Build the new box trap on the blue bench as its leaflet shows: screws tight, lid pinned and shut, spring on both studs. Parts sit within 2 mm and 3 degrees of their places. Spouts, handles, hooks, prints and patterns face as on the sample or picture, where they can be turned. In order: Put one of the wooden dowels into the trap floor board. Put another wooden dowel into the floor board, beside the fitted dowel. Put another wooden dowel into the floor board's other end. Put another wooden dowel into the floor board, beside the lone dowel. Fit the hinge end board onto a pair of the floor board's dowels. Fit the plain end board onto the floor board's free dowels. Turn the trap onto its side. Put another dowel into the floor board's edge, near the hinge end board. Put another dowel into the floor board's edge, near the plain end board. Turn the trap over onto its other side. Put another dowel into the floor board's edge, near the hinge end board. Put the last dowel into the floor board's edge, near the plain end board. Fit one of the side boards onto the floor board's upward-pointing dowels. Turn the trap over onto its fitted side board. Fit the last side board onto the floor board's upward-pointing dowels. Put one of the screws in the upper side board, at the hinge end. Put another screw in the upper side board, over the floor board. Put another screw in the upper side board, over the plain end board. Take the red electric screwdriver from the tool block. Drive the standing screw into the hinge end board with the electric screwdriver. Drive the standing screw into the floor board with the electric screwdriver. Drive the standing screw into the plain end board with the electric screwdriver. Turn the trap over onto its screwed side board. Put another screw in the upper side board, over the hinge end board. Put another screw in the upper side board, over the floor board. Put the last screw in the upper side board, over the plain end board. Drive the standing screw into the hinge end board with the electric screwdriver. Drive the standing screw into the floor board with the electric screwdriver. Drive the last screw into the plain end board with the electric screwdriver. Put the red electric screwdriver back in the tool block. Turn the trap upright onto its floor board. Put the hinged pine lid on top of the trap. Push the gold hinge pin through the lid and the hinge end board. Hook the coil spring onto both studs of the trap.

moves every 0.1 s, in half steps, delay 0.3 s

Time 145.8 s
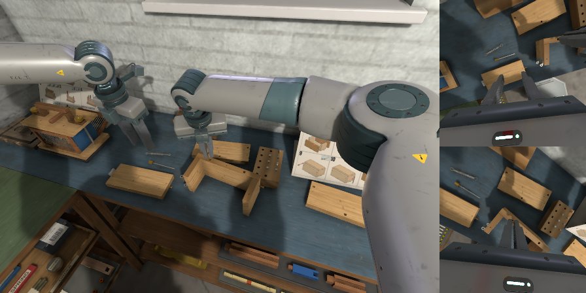C545 R484627371506597522600493506006e548549305 L435614373506599511587500451050e357532326

hold
hold
hold
hold
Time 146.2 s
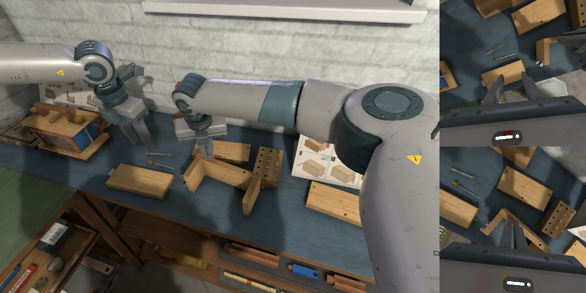C545 R484629371506597522600493506006e548550305 L435614373506599511587500451050e357532326

R503506497
R504512499
R504520499
R504524499
R503530501
R503532501
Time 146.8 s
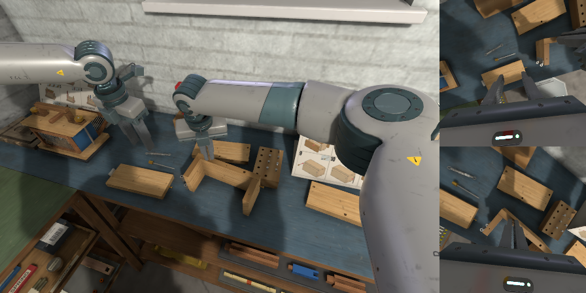C545 R484630371505597522600493506006e548551305 L435614373506599511587500451050e357532326

R503534501
R503534501
hold
R504530501
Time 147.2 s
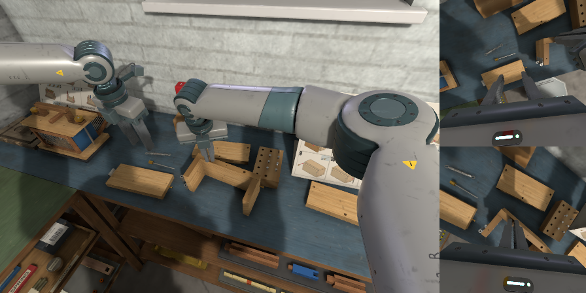C545 R484632372506597522600493506006e548553306 L435614372506599511587500451050e357532326

hold
hold
R502522499
R502514499
R502506499500500500500
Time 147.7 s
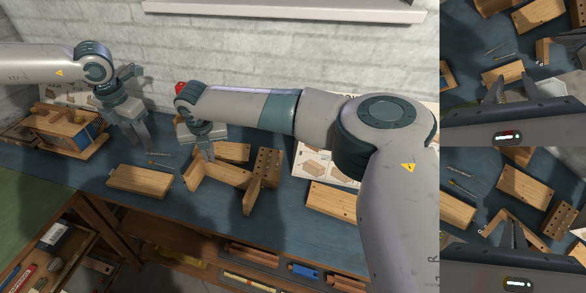C545 R484633372506597523600493506006e547553306 L435614372506599511587500451050e357532326

R501498497
hold
R501498497502500499513
hold
R503498497
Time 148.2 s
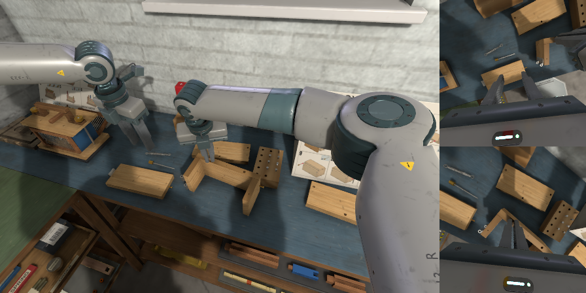C545 R484633372506597522600493506006e547553306 L435614373506599511587500451050e357532326

R501498496500500500500
hold
R501498497
R501498497
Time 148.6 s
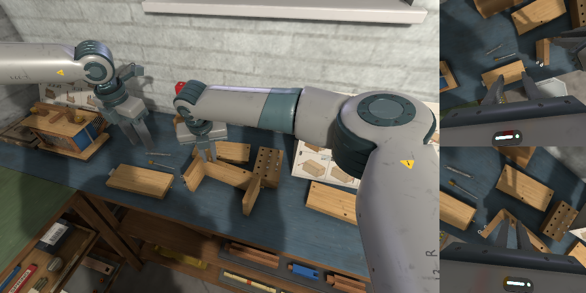C545 R484633372506597523599492506019e548553306 L435614373506599511587500451050e357532326

hold
hold
R501482496
R501468496
